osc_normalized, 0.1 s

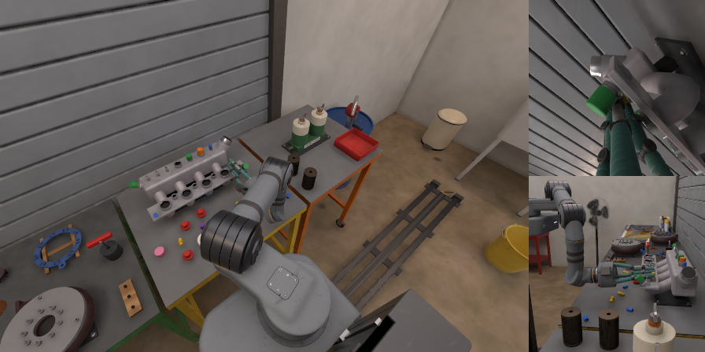R 650 -198 975, 100 1 10, 10 -2 -99, 14. Base. Camera -4 123 1716, 52 -40 -76, -61 -79 0

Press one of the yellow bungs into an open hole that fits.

[0.002, -0.003, -0.021, 0.000, 0.000, 0.000, 1.00, 0.000, 0.000, 0.000]
